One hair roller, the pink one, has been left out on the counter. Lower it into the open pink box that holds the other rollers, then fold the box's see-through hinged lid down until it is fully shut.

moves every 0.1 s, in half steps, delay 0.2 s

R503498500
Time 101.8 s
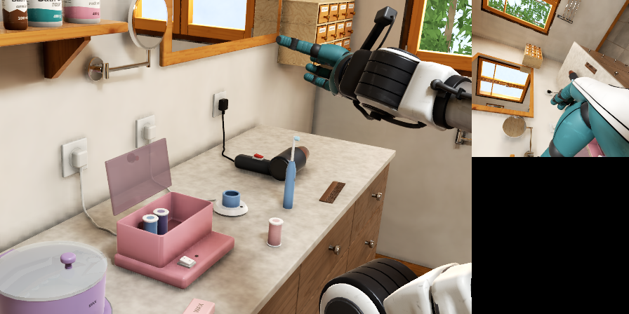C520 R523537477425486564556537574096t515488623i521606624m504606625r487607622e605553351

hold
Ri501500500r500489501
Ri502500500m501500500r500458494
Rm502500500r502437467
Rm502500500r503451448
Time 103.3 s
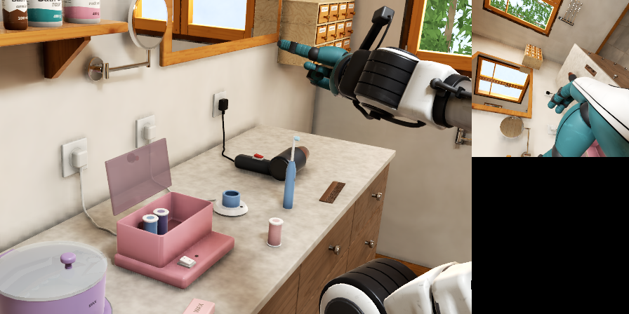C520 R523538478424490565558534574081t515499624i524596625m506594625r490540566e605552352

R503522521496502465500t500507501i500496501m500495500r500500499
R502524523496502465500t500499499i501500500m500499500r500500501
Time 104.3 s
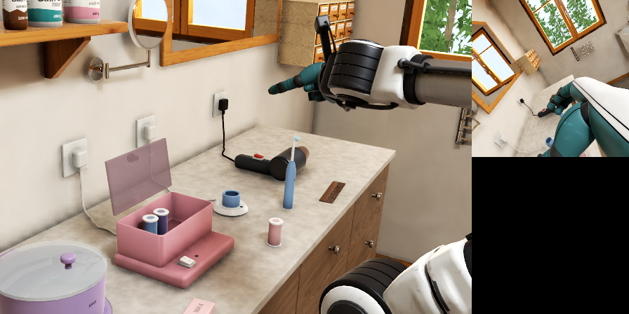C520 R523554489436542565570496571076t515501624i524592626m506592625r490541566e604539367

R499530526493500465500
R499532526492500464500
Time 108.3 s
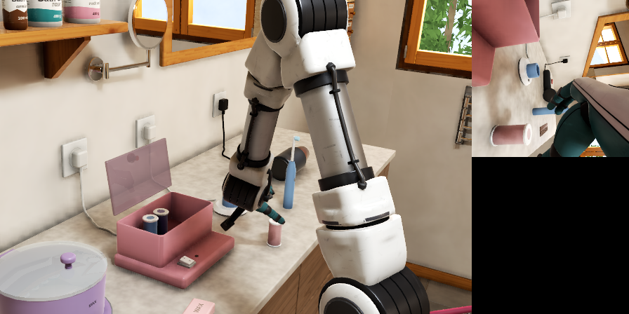C520 R524635543561565544459478589076t515501624i524592626m506592625r490541566e521520454

R508514507
R514532515t500505500i500497500m500495500
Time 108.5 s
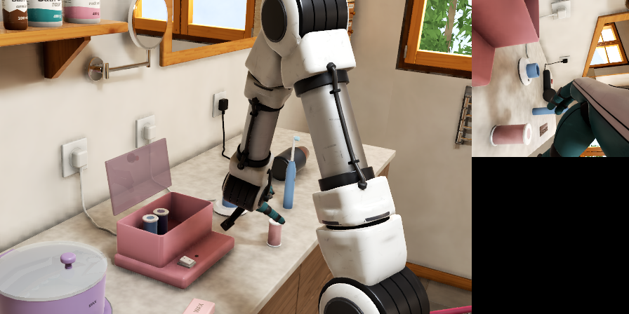C520 R524635543561565544460478589076t515501624i524592626m506592625r490541566e521520454

R516542519t500505500i500497500m500495500
R515542516t500505500i500497500m500495500
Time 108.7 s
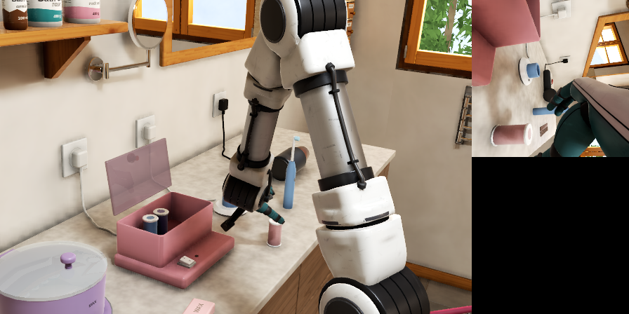C520 R524636544561565544459478589069t515505624i524590626m506588625r490541566e520521455

R514538515t500505500i500497500m500495500
R512532510t500504500i500497500m500495500e492526540
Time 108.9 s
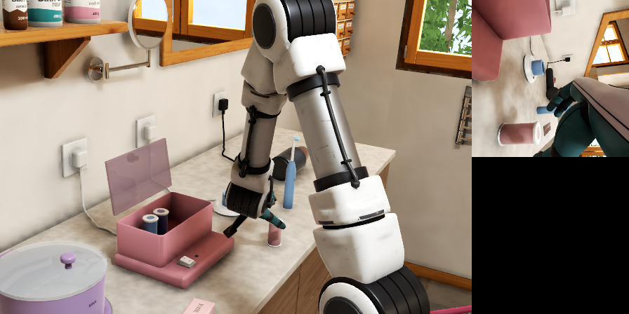C520 R526643546562565544460478589063t515508624i524588626m506585625r490541566e516526463

R506516505t500504500i500496500m500495500
R504504501t500504500m500495500
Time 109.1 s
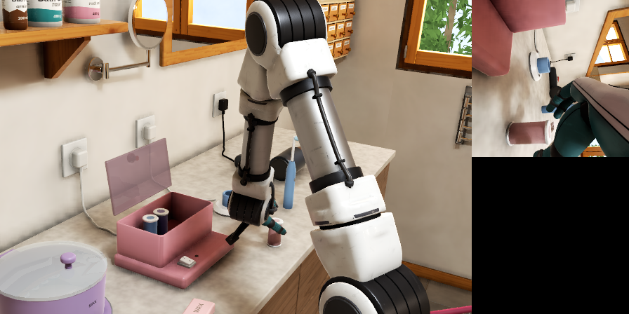C520 R527646548562565544460478589059t515510624i524586626m506583625r490541566e515527465

Rt500504500i500496500m500495500
Rt500504500i500496500m500495500
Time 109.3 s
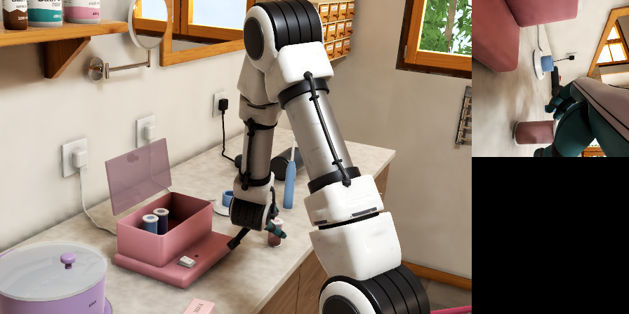C520 R528648548562565544460478589054t515513624i524584626m506579625r490541566e515529468

Rt500504500i500496500m500495500
Rt500504500i500495500m500495500
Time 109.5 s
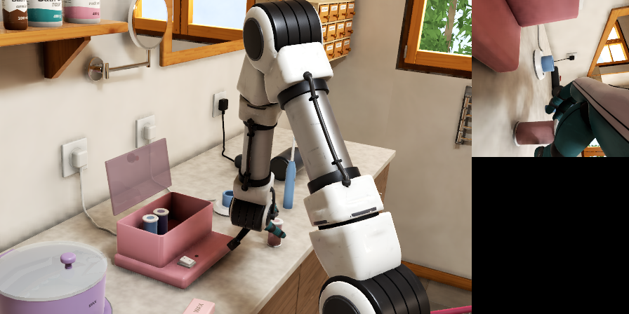C520 R527649548561565544460478589049t515515624i524582626m506576625r490541566e515529468

Rt500504500i500495500m500495500
Rt500504500i500494500m500495500
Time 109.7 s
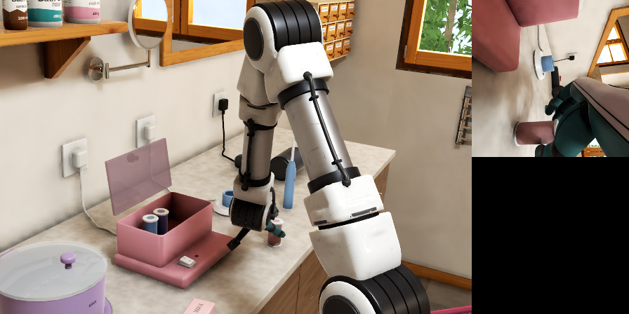C520 R527649548561565544460478589042t515518624i524579626m506572625r490541566e515529468

Rt500504500i500494500m500495500
Rt500504500i500494500m500495500
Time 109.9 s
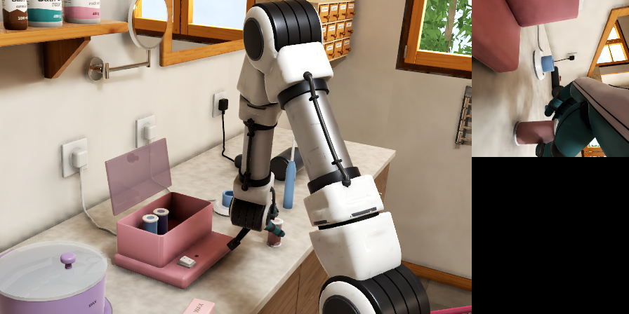C520 R527649548561565544460478589037t515520624i524575626m506569625r490541566e515529468

Rt500504500i500493500m500495500
Rt500499500i500493500m500499500
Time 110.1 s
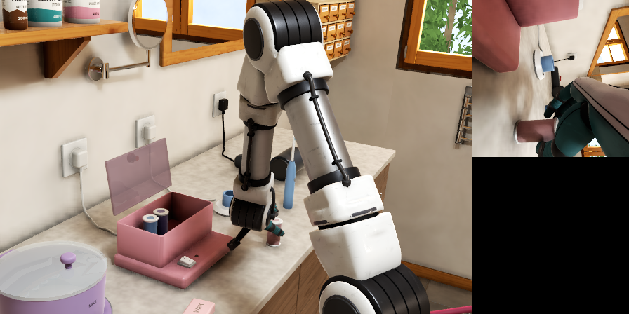C520 R527649548561565544460478589032t515522624i524572626m506566625r490541566e515529468

Rt500499500i500493500
Ri500493499
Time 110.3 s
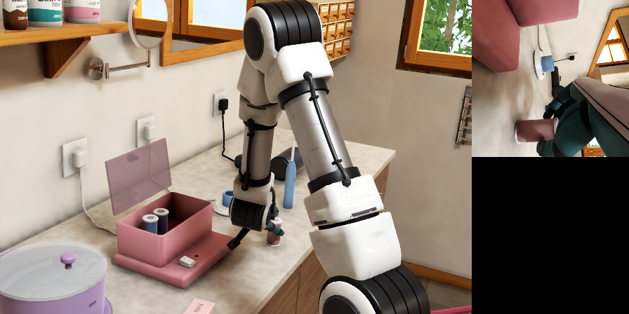C520 R527649548561565544460478589028t515523625i524568626m506565626r490541566e515529468

Rt500506499i500498499m500497499
Rt501512498i499497499m500495498r500500498
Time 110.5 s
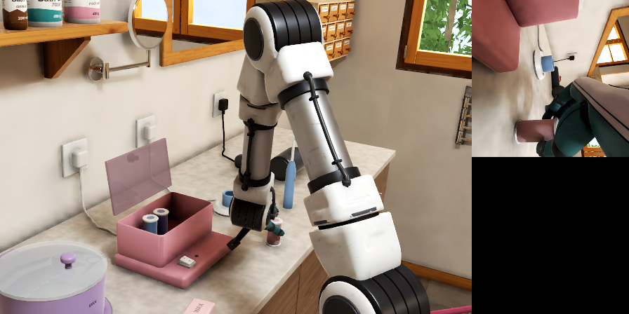C520 R527649548561565544460478589028t515522625i524564626m506565626r490541566e515529468

R504494498t502517496i499495498m500493497r500500497
R504480498t501513497m500494498r500500497
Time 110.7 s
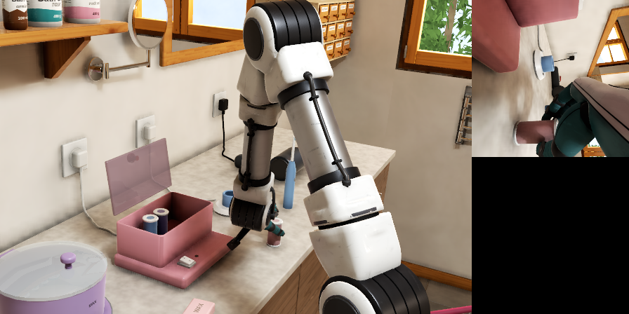C520 R527649548561565544460478589026t515522625i524563626m506563625r490541566e515529468

R501460498t501509498i499495498m500496498r500500497
R490440496r500500497
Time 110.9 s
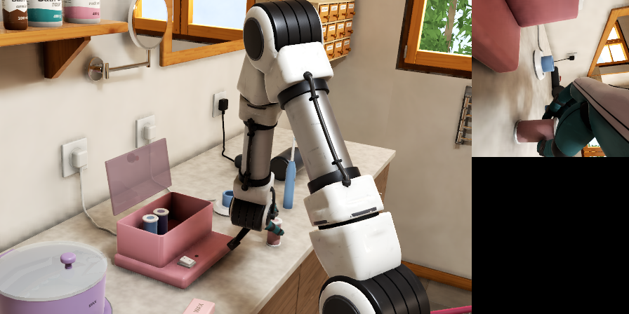C520 R528648548561565544460478589024t515524624i524564626m507563625r490541564e516528467

R476426495m499496499r500500497
R460420492r500500497
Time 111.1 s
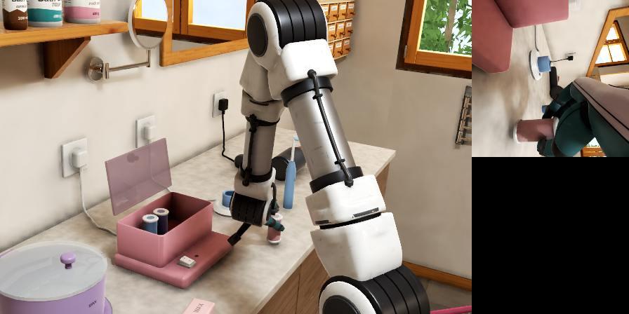C520 R527643548561565544459478589024t515524624i524564625m507562625r490541562e518524462

R448420490
R438426489m500497499r500501497
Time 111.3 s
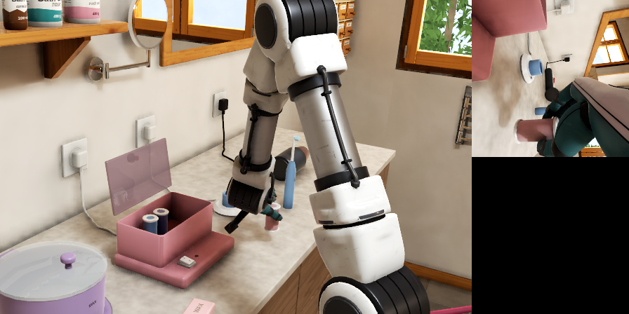C520 R523635548561565544459478589024t515524624i524564625m506562625r490541560e520520454

R428434488
R418450485e496494478
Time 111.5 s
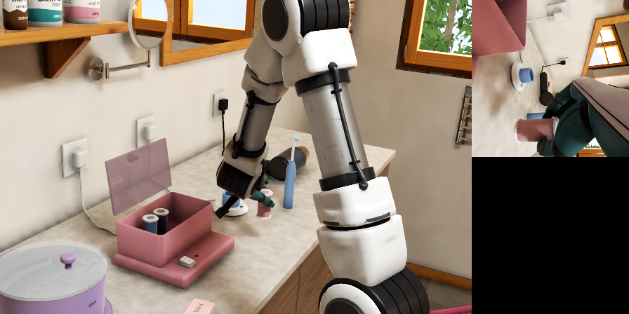C520 R519628547561565544459478589024t515524624i524564625m506562625r490541559e521519451

R411466484r500501499
R410484485
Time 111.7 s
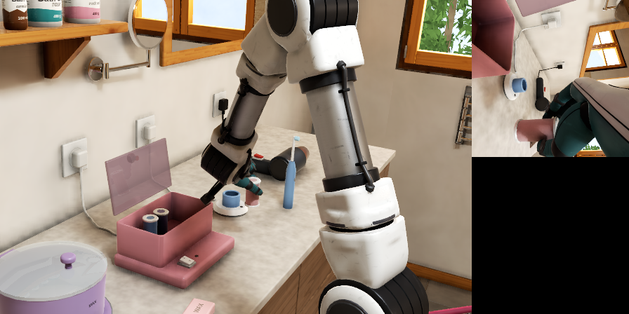C520 R508620545561565544459478589024t515524624i524564625m506562625r490542557e522517445

R407494483
R409500483502498501500
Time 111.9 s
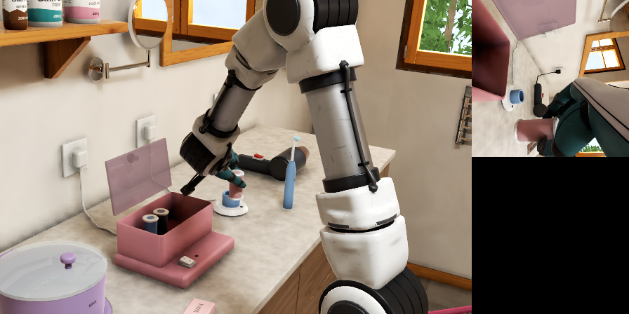C520 R501618544561565544460478589024t515524624i524564625m506562625r490542557e521517444

R421500485
R437498488
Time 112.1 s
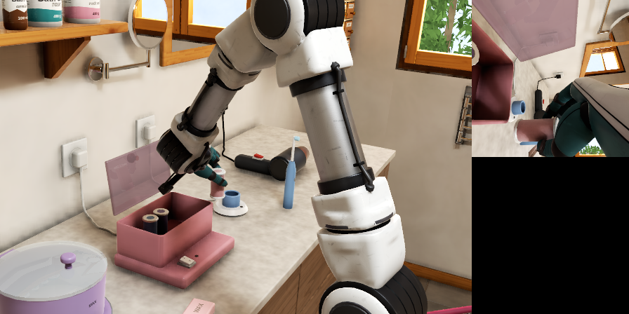C520 R487617542561565544459478589024t515524624i524564625m506562625r490542556e514519445

R457498492
R477496496
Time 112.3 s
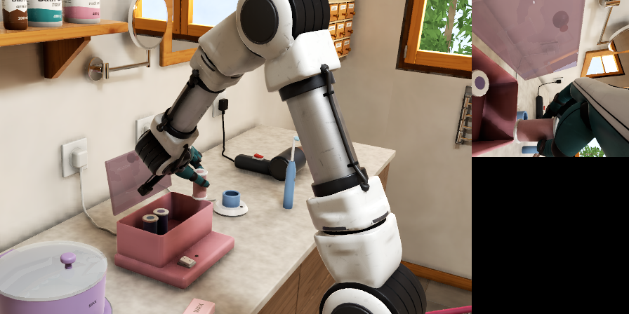C520 R481618541561565545459477588024t515524624i524564625m506562625r490542556e511520445

R497496497
hold
